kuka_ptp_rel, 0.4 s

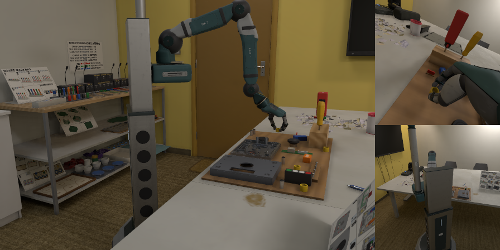R joints 21 62 114 -37 30, 553 -155 55, 23 24 -94, 71 -70 0, 15, tips 16 31 124, 21 61 126, 4 61 125. Torso joints 737. Base. Camera -194 -1507 416, 21 95 -22, 98 -22 -1

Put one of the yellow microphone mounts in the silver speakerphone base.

PTP_REL {A1 5.26, A2 -2.65, A3 13.45, A4 -10.32, A5 -0.34}
GRIP(0.2)
SET_thumb({thumb_x -0.7, thumb_y 3.2, thumb_z -0.3})
SET_index({index_x 0.4, index_y -2.2, index_z -0.7})
SET_middle({middle_x -0.3, middle_y -2.0, middle_z 0.0})
